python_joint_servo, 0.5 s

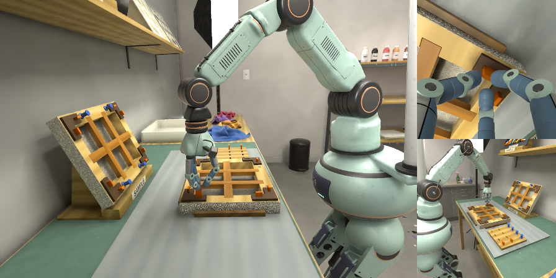R joints -23 33 93 -4 48 26, 483 207 101, 0 -1 -100, 100 0 0, 13, tips 0 -15 147, 13 7 147, -13 7 147. Torso joints 288. Base. Camera 418 848 398, 5 -97 -26, -100 -5 -4
arm.servo_j([-0.399, 0.578, 1.627, -0.070, 0.830, 0.447])
arm.gripper.move(0.013)
arm.move_thumb(0.000, -0.015, 0.147)
arm.move_index(0.013, 0.007, 0.147)
arm.move_middle(-0.013, 0.007, 0.147)
torso.move(0.288)
base.move(0.000, 0.000, 0.000)

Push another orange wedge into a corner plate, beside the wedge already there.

arm.servo_j([-0.398, 0.585, 1.617, -0.070, 0.833, 0.445])
arm.gripper.move(0.000)
arm.move_thumb(0.000, -0.007, 0.147)
arm.move_index(0.007, 0.004, 0.146)
arm.move_middle(-0.006, 0.003, 0.147)
